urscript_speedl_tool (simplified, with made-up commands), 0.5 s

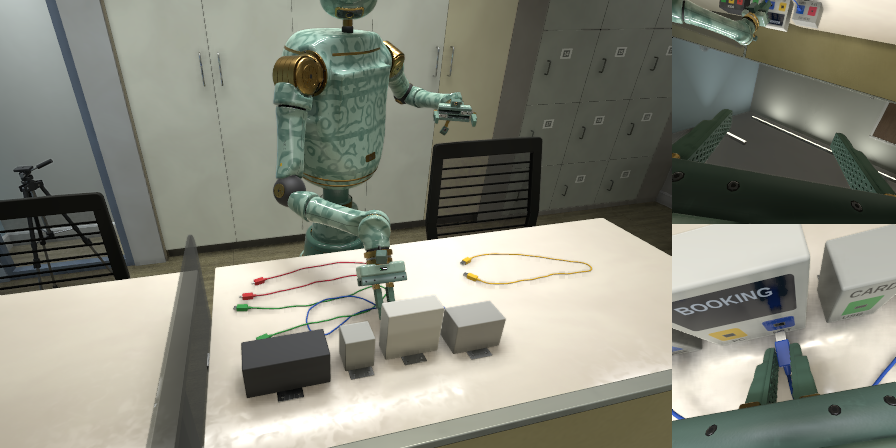R 119 635 713, 13 79 -60, -97 -2 -23, 14. L 397 327 1311, -20 7 -98, 98 4 -19, 110. Base. Camera 685, 0 48 88, 100 0 0

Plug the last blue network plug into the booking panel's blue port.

right: speedl(in_tool([0.013, 0.003, 0.007, 0.01, 0.04, 0.01]), a=5)
right: rq_move(254)
left: speedl(in_tool([0.000, 0.000, 0.000, 0.00, 0.00, 0.00]), a=5)
left: rq_move(0)
set_base([0.000, 0.000, 0.000])
